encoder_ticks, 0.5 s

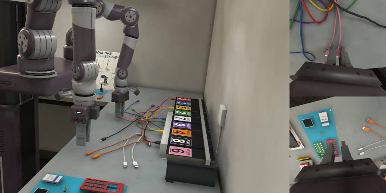R joints 30 16 40 120 0 4 -30, 275 -312 138, 0 0 -100, 1 100 0, 25. L joints 19 29 58 105 1 -12 140, 268 261 35, 1 1 -100, -34 -94 -1, 15. Torso joints 753. Base. Camera 558 -1113 523, -12 96 -26, 99 14 8
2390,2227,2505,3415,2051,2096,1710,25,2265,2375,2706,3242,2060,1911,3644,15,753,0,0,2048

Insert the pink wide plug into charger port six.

2390,2222,2525,3400,2052,2095,1709,25,2140,2309,2596,3306,2064,2024,3327,0,757,0,0,2048
